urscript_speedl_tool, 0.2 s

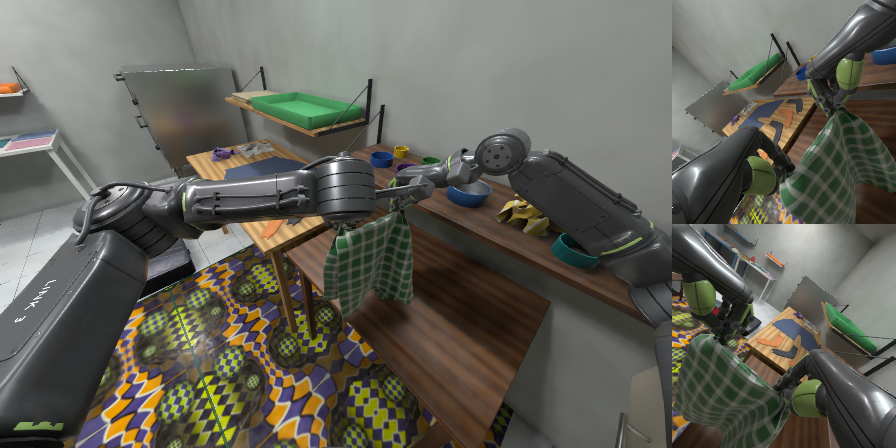R 148 301 436, -20 98 8, -68 -20 71, 0, tips 11 53 120, 23 55 127, 4 66 124, -12 53 120, -27 56 109. L 28 301 369, 6 98 20, 11 19 -98, 0, tips 10 -54 118, 22 -50 125, 5 -68 123, -13 -55 122, -28 -56 109. Base. Head 0 38. Camera 1439, 0 62 79, 100 0 0

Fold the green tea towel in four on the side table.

speedl(in_tool([0.049, -0.037, -0.074, 0.00, -0.03, 0.17]), a=5) # right
rq_move(255) # right
set_thumb([0.000, 0.000, 0.000]) # right
set_index([0.000, 0.000, 0.000]) # right
set_middle([0.000, 0.000, 0.000]) # right
set_ring([0.000, 0.000, 0.000]) # right
set_little([0.000, 0.000, 0.000]) # right
speedl(in_tool([-0.003, 0.027, -0.078, -0.01, 0.03, 0.17]), a=5) # left
rq_move(255) # left
set_thumb([0.000, 0.000, 0.000]) # left
set_index([0.000, 0.000, 0.000]) # left
set_middle([0.000, 0.000, 0.000]) # left
set_ring([0.000, 0.000, 0.000]) # left
set_little([0.000, 0.000, 0.000]) # left
set_base([0.000, 0.000, 0.00])
set_head([0.00, 0.00])
